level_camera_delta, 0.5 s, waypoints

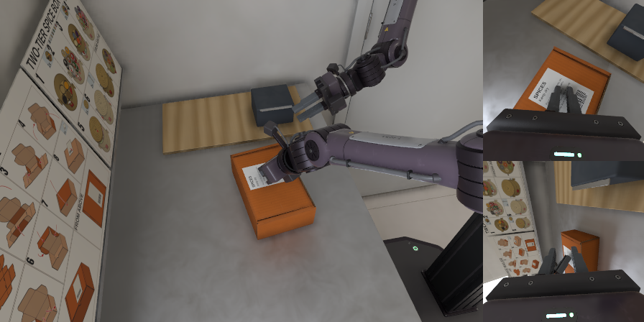R 126 637 723, -87 42 -27, 40 91 12, 30. L 30 703 582, -39 79 46, 76 0 65, 12. Base. Camera 1653, -4 75 66, 100 5 0

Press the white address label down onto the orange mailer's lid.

R498501501500500500500 L521490505500500500501 B500500500
